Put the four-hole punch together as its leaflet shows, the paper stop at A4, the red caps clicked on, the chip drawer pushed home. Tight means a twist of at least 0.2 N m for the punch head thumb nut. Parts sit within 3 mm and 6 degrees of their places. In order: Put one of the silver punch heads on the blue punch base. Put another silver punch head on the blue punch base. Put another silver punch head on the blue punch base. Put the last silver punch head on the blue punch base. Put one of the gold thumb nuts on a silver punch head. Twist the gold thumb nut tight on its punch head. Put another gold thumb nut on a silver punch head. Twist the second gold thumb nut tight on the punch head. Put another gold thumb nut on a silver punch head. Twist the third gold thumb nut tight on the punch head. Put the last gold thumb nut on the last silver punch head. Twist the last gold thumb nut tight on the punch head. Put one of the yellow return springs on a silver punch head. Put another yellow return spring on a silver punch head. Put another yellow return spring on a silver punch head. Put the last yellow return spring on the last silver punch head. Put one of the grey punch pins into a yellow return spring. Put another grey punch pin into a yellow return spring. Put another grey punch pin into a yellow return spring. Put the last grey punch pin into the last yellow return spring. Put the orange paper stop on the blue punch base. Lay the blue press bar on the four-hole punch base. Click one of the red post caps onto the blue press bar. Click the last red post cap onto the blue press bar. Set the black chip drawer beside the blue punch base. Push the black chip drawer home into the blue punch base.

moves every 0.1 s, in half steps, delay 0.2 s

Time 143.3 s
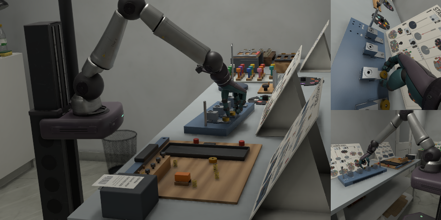C514 R557625724498600498573503568030t515524624i524569625m506569625r490540566l479539559e470520704

hold
hold
R496498499500498500500
R498498500
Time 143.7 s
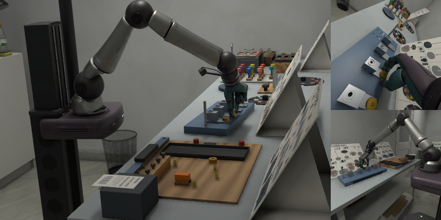C514 R557625723499600498538502593030t515524624i524569625m506569625r490540566l479539559e475526697

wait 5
R498500502
hold
hold
R498498500
hold
Rt500504500i500496500m500495500
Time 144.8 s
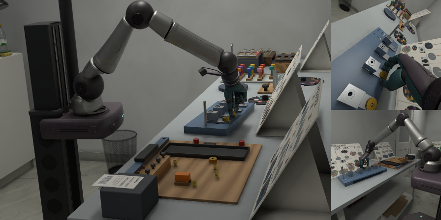C514 R557625724499600498537502593030t515524624i524569625m506569625r490540566l479539559e476527697

hold
Rt500504500i500496500m500495500
Rt500499500i500496500m500494500
Ri500496500m500495500
Ri500496500m500499499
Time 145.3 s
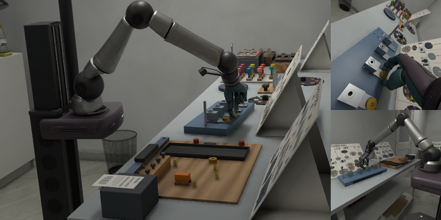C514 R557625724499600498537502593022t515527624i524565625m506563626r490540566l479539559e476527697

Ri500496500m500500499
Rt500501500i499500500m500498499
Rt501512498i499496499m500493498r500500499l500500499
Rt502521494i498491497m500489496r500500497l501500497
R498498500500504500500t502521493i499490496m499489495
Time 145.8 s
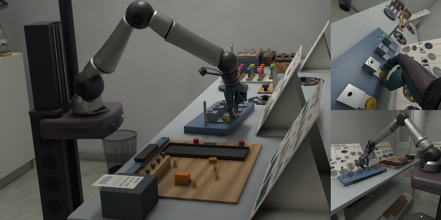C514 R557625724499600498537502593021t515526624i524562626m506562625r490540566l479539559e476527697

R498498500500532500500t502521494i499489496m499487495r500500497l501501497
R498498500500566500500r500500497l501500498
R498498500500596500500t503522493l500500498e455452550
R498498498500608498500t505525491i497490496m499485493r500500497l500500498
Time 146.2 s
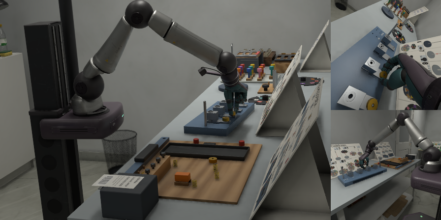C514 R557625724499600498545502589018t514528624i524560625m506560625r490540563l479540556e475526698

R498498498500612498500t507528490i497490496m499483492l500500498
R499498496500608500500t510529489i497490496m499482491r500501497l500501498
R499498496498580500500t514528490l500501498
R499496496498546498500t516527490m498480490r500501498
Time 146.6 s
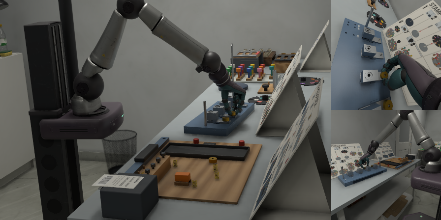C514 R557626724498600500587502549015t507530623i524557624m507561626r490540559l479540553e468518707

Rt518528490r500501498l500501499
hold
Rt520528490r500501499l500501499
hold
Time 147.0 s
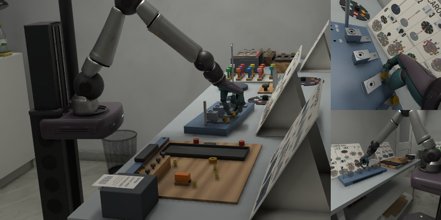C514 R557625725499600500597501524014t506530623i524556624m508562626r490541557l478541551e465515717

Rt512516496i498495498m498488495
Rt500502500i500499500m500499500l500500501
R499498494t498498500i500502500m500502500
Rt499496500i500504500m501503500
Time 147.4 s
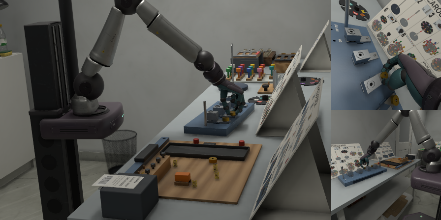C514 R557625724499600499597501523016t507529623i524557624m508562626r490542556l478542551e465515718

Rt502493500i500508500m500507499r500499502l500499501
Rt506495500i500509500m499506499r500499504l501498504
Rt507499501i499508501m498503499
Rt506501501i499504501r500499506
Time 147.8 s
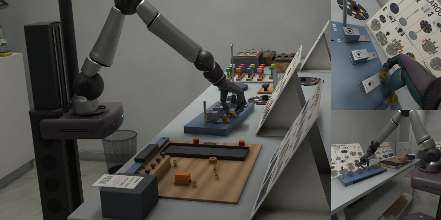C514 R557625723499600499597501522027t507524623i525564624m508568626r490541557l478541552e465515718

R498500502500484502500l501498503
R498500500500450502500t502501500r500500504
R498498500500418500500r500500502l500499502e522526413
R498496498502396498500r500500502l500500501
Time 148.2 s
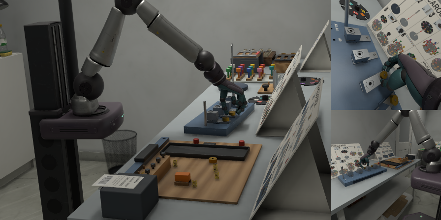C514 R557625724498600499596502527031t514524624i524569625m507570625r491540564l479539557e465515717

R498496500502390498500t501500500l500501501
R498496500502388498500
R498498498502404500500l500501501
R498498498502438500500
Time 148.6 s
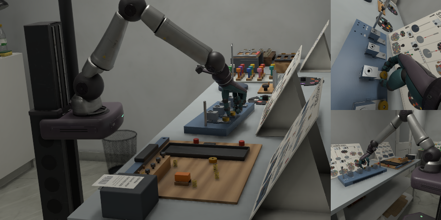C514 R557625724499600498567502574030t515525624i524569625m507570625r491540566l479539558e469520704

hold
hold
R496498499500498500500
hold
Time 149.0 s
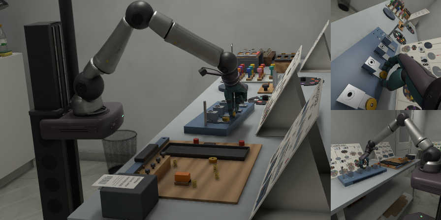C514 R557625724500600498537502593030t515524624i524569625m507570625r491540566l479539559e475527697

Rt500504500i500495500m500495500
hold
Rt500504500i500495500m500495500
R498498498t500499500i500495500m500495500
R498498498500504500500t500499500i500495500m500495500
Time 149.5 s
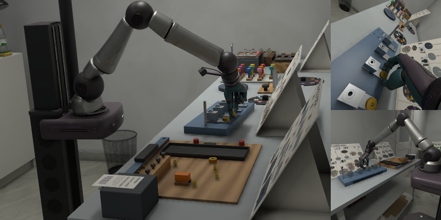C514 R557625724499600498537502593023t515527624i524565625m507565625r491540566l479539559e475527697

R498498500500532500500i500499500m500495500
R498500500500568500500t501510498i499495498m500496498r500500499
R496500497500596500500t502521494i498490496m499492495r500500497l500500498
R496498497500608500500t504531489i498486495m499487493l501500497e455448568
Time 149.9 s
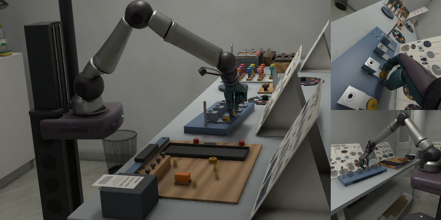C514 R557625724499600498545502589021t515526624i524562626m507561626r491540566l479539559e475526697

R498498498500610498500t506529489m499486493r500500497
R498498498498606498500m499484493r500500497l501501498
R499496496498580498500t510528490l500500498
Rt513527490m499483492r500500497l500500498
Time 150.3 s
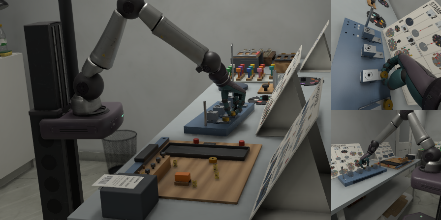C514 R557626724498600500587502548016t509530623i524559624m507563625r491540563l479539557e468518707

hold
Rt517527490m498482491r499500497l500501498
Rt518527490l500501498
hold
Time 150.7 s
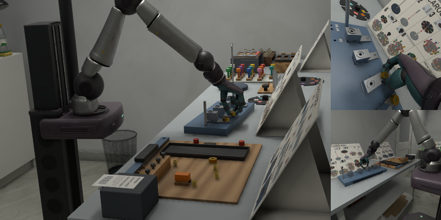C514 R557626724498600500597502524014t506531623i525557624m508563625r491540560l479540554e465515717

Rt511515496i498494498m499490496
Rt500501500i500499500m501499500r500500501l500499501
R501496494500502500500t499498500i500502500m501502500
Rt499496500i500504500m501504500
Rt502494500i500509500m500506499r500500502l501500502
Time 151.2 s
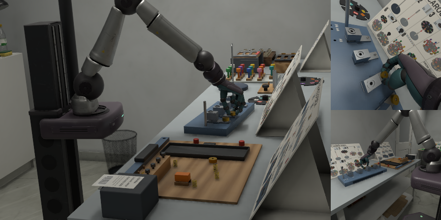C514 R557625724498600500597502524016t506531623i526558625m507564626r490540558l478540553e465515717

Rt506494501i499509500m500504500l501499502
Rt507497501i498507500m499502500r500501504l501499503
Rt506499501i498503501r500501504
R496500501500484500500l500500502
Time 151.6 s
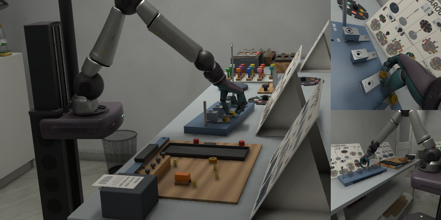C514 R557625723498600500597502523030t509524624i525568625m507569625r490539561l479539555e465515718

R496500499500452500500t502501500r500500502l500500502
R498500500500420500500i500499500r500500502
R498498498500398500500l500500502e532538406
R498496498502390498500t501500500
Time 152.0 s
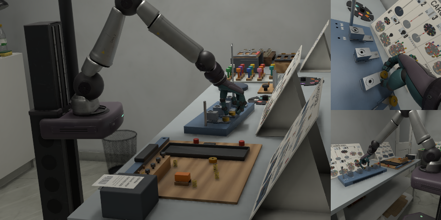C514 R557626724498600499593502536031t514524624i524570626m506570625r490540564l479539558e466516715

R498496500502388498500
R498496498502402498500
R498498498502434500500
hold
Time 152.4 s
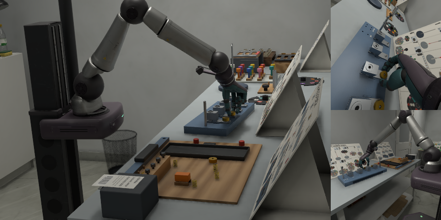C514 R557625724499600498555502584030t515524624i524569626m506570625r490540566l478539560e471522700

hold
hold
hold
Rt500505500i500494500m500495500
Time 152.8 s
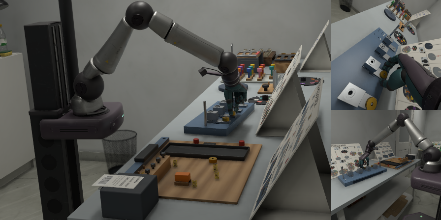C514 R557625724499600499536502593030t515524624i524569626m506570625r490540566l478539560e475527696

hold
Ri500494500m500495500
Rt500501500i500494500m500495500
Rt500499500i500499500m500495500
Rm500494500
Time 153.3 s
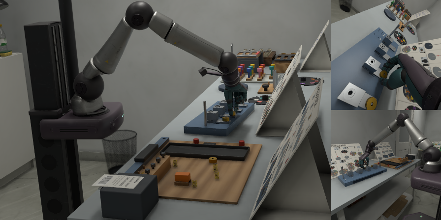C514 R557625723499600499536502593021t515528624i524564626m506564625r490540566l478539560e475527696

Rt501510498i499493498m500496498l501500499
Rt502519494i498488496m499492495r500500497l501501498
R496500497500512500500t502525492i498485495m499489494l501501497
R498498500500546500500t502521494i498487496m499491496r500500497
R498498500498580500500r500500497l501500498
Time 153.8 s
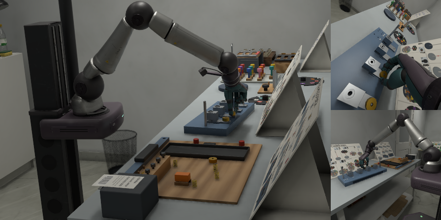C514 R557625724499600499536502593017t515529624i524562626m506561625r490540564l479539558e475527696

R498498500498602500500r500500497l500500498
R498498500498608498500t506522493m500490496r500500497l500500498
R498500498500610498500t510525491i497488495m500488494r500500497l500500498
R499498496500598498500t514528490i497488495m499485493l500501498
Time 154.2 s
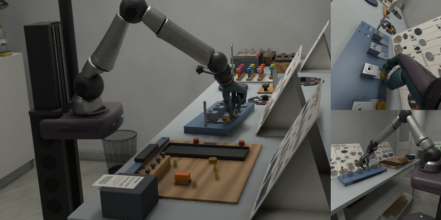C514 R557625724498600499572502569016t508530624i525559625m506562625r490540561l479540555e470522701

R499498496500566498500t516529489m499484492r500501498l500501498
R501496494498534498500t515528489m499483492r500501498l500501498
Rt516527489
hold
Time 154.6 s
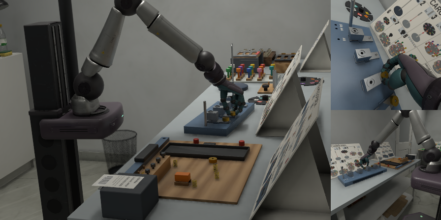C514 R557626724498600500596502527014t507531623i525556624m506563625r490541558l479541553e465516714

Rt517528489r499501499l500501499
Rt513524491i497491496m500485493
Rt507510498i498496499m500494498r500501500
Rt500499500i500501500m500501500r501499501l500499501
Rt500497500i500503500m499502500
Rt501496500i500505500m499504500
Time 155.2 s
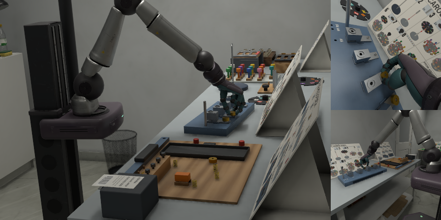C514 R557626724499600500597501524015t507531623i525557625m506564626r490542556l478542551e465515716

Rt504491501i501512500m500510500r500499502l501499502
Rt506492501i499513500m500507500r499501504l501499504
Rt506496501i498510500m501503500r499500505l500499503
Ri498503500r500499504
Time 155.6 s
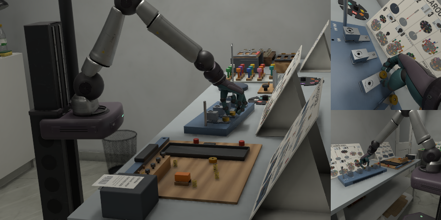C514 R557625723499600499597501523030t509524624i526566625m506571626r491540558l478540553e465515717

Rt502501500r500498503l500500502
Rr500500502
Rt501500500r500500502
Rl500500502
Rr500500502
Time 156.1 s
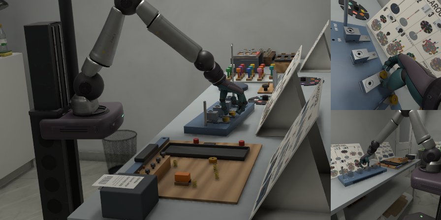C514 R557625723499600499597501524035t514522624i524572625m506572626r490540564l478540557e465515717

hold
R497486495l501500501
R494472489500502500500
R487458465500506500500
R479452434500510500500e465482499
R470460398500516500500
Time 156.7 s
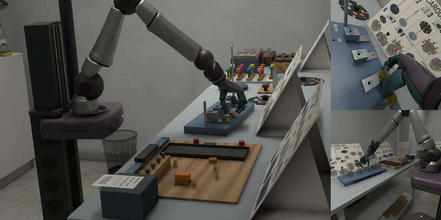C514 R557624723499600499597501524035t515522624i524572625m506572626r490540566l479539559e464515717

R463472372502518500500
R460486357500522500500
R457494352500522500500
R457498350500522498500
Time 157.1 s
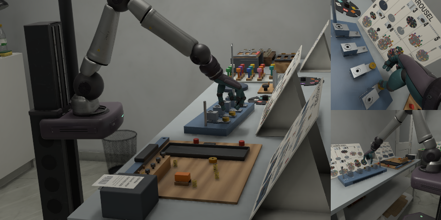C514 R553617709499600499599501516035t515522624i524572625m506572626r490540566l479539559e458512715

R455500350500522498500
R456498348500524498500
R455498350500524500500
R457498350500524500500e502510462
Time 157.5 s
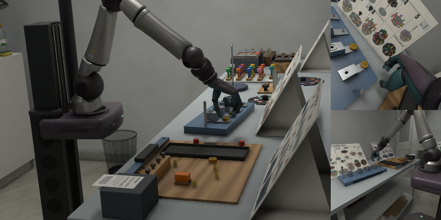C514 R546617685499600500600501504035t515522624i524572625m506572626r490540566l479539559e454511707

R457500350500522500500
R457498350498522500500
R455500350498522500500
R455502350498522500500
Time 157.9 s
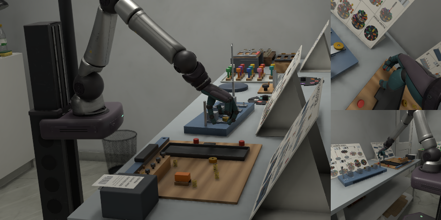C514 R539617660500600500599501490035t515522624i524572625m506572626r490540566l479539559e454513700

R457508352500524498500
R462524368500522498500
R468544387500518498500
R477556424498512500500
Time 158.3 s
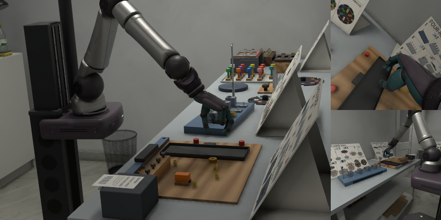C514 R532617635500600500597500477035t515522624i524572625m506572626r490540566l479539559e455516691

R485558456
R493542482
R497526495
R500514500500500500500
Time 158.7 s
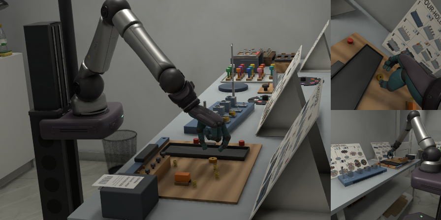C514 R528625619500600500595500469035t515522624i524572625m506572626r490540566l479539559e457522681

hold
R498502502
R498500502
hold
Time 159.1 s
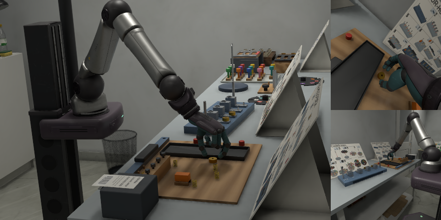C514 R528629618500600500595500469035t515522624i524572625m506572626r490540566l479539559e458524679

hold
R498508502
R498516502
R497522504e507508493
R497520504
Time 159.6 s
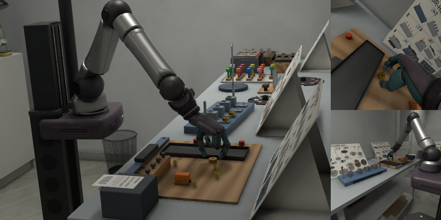C514 R528630618500600500595500469035t515522624i524572625m506572626r490540566l479539559e458524679

R497514504
R498506502
hold
hold
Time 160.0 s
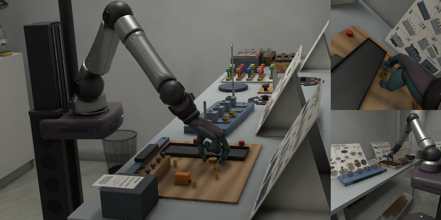C514 R528633619500600500595500469035t515522624i524572625m506572626r490540566l479539559e458525678

Rt500505500i500496501m500494500
hold
Rt500505500i500496500m500494500
Rt500504500i500493500m500494500
Rt500504500m500494500
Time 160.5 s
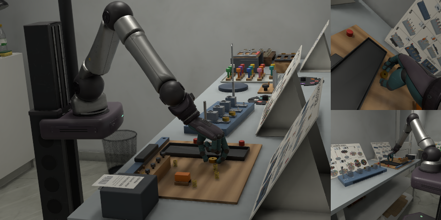C514 R528633619500600500595500469027t515526624i524569626m506567626r490540566l479539559e458525677

Rt500504500i500494500m500494500
Rt500499500i500493500m500500499
Rt500502500i500498500m500497499
Rt501514496i499494498m499493497r500501498l500500499
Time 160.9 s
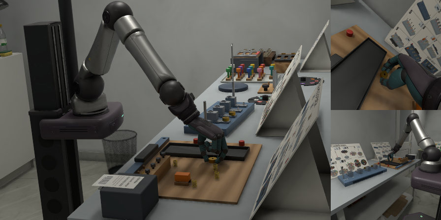C514 R528633619500600500595500469020t515527625i524562626m507562626r490540566l479539559e458525677

Rt503526492i498491496m499488495r500500497l500500497
Ri498490496r500500497
Rt503522492r500500497l501500498
R500490502t502522493r500500497l501501498
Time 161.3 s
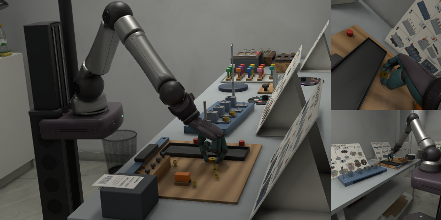C514 R528633619500600500595500469018t515529624i524561626m506561625r490540564l479540557e458525677

R499472504r500500497l501501498
R503444515500498500500r500500497l500500498
R508418530500494500500r500500497l500500498
R518410563500486500500
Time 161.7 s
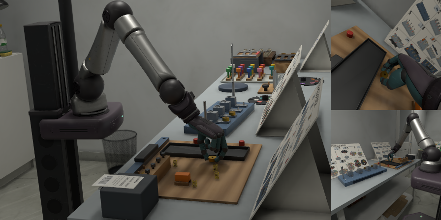C514 R528631619500600500595500469017t515529624i524560625m506561625r490540561l479540555e458525678

R528420600500476500500r500501498l500501498
R538444630500468500500
R543468650500464500500
R546486654500462500500r499501499l500501499
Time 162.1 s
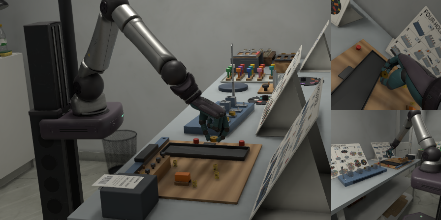C514 R531618630500600500597500477017t515529624i524560625m506561625r491540558l479541552e456518687

R545496658500462500500
R547498659500462500500
R545498658502462500500r500501499
R547498659502462500500e513494537
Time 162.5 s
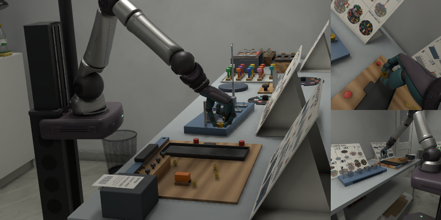C514 R539615655500600500600500499017t515529624i524560625m506561625r490541557l478542551e453514695

R545498658500460500500e517498534
R547498659500460498500e522500533
R545500656500462498500
R545500656502462500500
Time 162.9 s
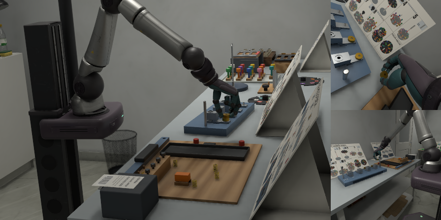C514 R547615682500600500598500521017t515529624i524560625m506561625r490542556l478542551e455513702

R545498656500462500500
R545498658500462500500
R545498658500462498500
R544502652502464498500
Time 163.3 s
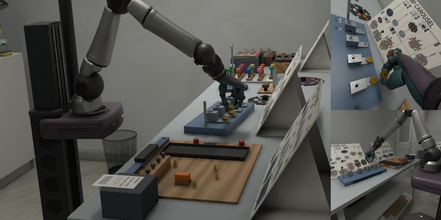C514 R555615708500600500591500542017t515529624i524560625m506561625r490542556l478542551e459513706

R542506641500466500500
R533516617500472500500
R523526584500478500500
R512530549
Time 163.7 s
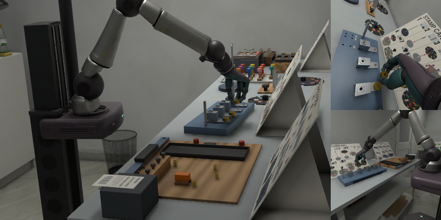C514 R563616733500600500580500560017t515529624i524560625m506561625r490542556l478542551e467517711

R505524524
R500514508
hold
R498502498
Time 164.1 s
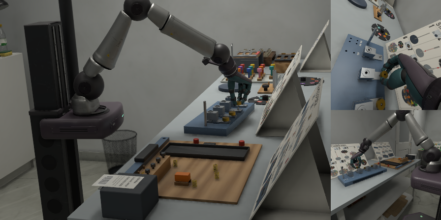C514 R565621742500600500575501566017t515529624i524560625m506561625r490542556l478542551e473521714

R498500498
hold
hold
hold
hold
